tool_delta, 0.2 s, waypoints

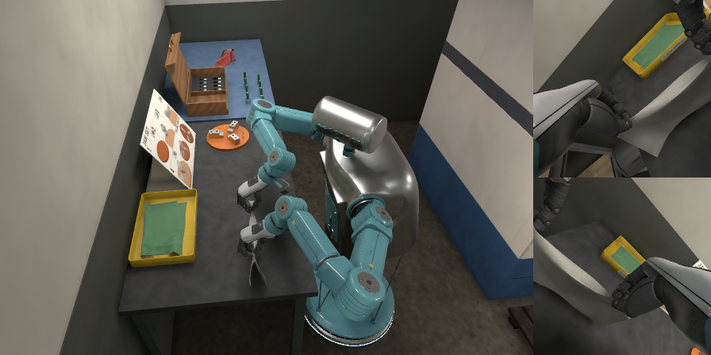R -67 934 871, -2 100 0, -100 -2 -10, 0, tips 15 38 123, 21 51 125, 4 50 124. L -50 934 693, -2 100 0, 100 2 9, 0, tips 16 -41 123, 20 -55 126, 4 -58 123. Base. Camera 1089, -1 67 74, 100 1 0

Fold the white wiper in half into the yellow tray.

R494531457496501500500t501511496i499491496m500499500 L508468459504501500499t501490497i500511495m500500500
